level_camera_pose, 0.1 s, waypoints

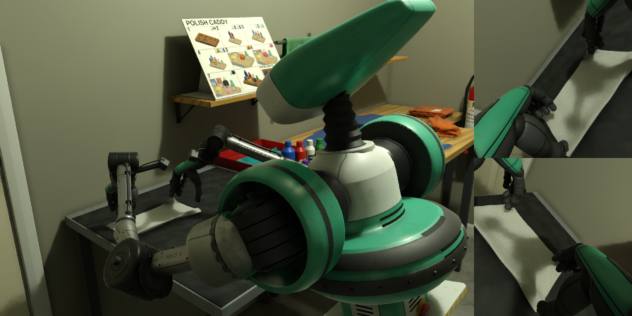R -170 507 1227, -2 100 2, -89 -3 45, 68, tips 15 9 124, 21 99 126, 4 83 125, -12 88 122, -28 90 109. L -314 507 1097, -2 100 4, 38 4 -92, 54, tips 15 -12 124, 21 -80 125, 4 -82 125, -13 -82 122, -28 -83 110. Base. Camera 1365, -1 30 95, 100 3 0
R457627557498600502411497545068t500500500i500500500m500500500r500500500l500500500 L421627524498600504538504408054t500500500i500500500m500500500r500500500l500500500 B500500500

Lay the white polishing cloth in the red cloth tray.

R458627555498600502411497545059t500505500i500494499m500495500r500489500l500491500 L423627523498600503537504407047t500496500i500504500m500505500r500505500l500503500
